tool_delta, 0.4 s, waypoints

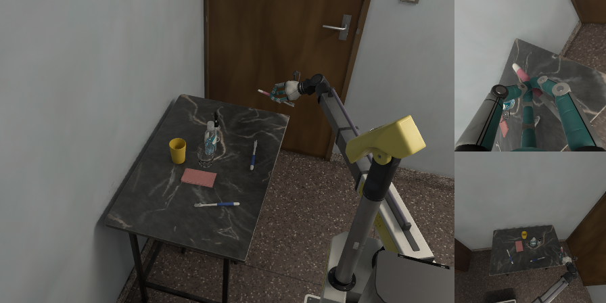R 254 1360 1785, -77 54 36, 49 84 -22, 1, tips 0 -4 144, 11 1 146, -10 0 146. Camera 1533, 2 70 72, 100 -3 0

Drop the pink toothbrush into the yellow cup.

R500469481497500500517t500515490i472490480m527490481
